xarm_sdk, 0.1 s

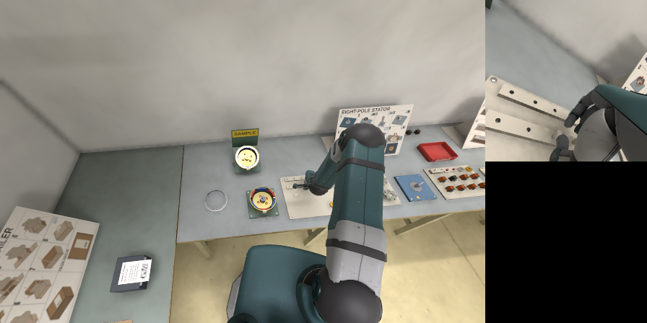R 576 -14 835, 4 0 -100, 100 -6 4, 7, tips 17 31 106, 18 63 108, 6 43 74. Base. Head 14 55. Camera 10 190 1758, 56 14 -82, 24 -97 0
arm.set_servo_cartesian([576.5, -14.1, 834.6, 177.6, 0.0, 86.7])
arm.set_gripper_position(58)
arm.move_thumb(17.4, 31.4, 106.4)
arm.move_index(17.7, 62.5, 108.1)
arm.move_middle(6.0, 43.4, 74.1)
base.move(0.0, 0.0, 0.0)
head.move(14.0, 55.0)

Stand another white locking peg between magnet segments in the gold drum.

arm.set_servo_cartesian([578.6, -12.7, 826.6, 176.3, 0.1, 86.9])
arm.set_gripper_position(61)
arm.move_thumb(17.6, 30.9, 106.6)
arm.move_index(17.5, 62.7, 108.1)
arm.move_middle(5.9, 43.4, 74.2)
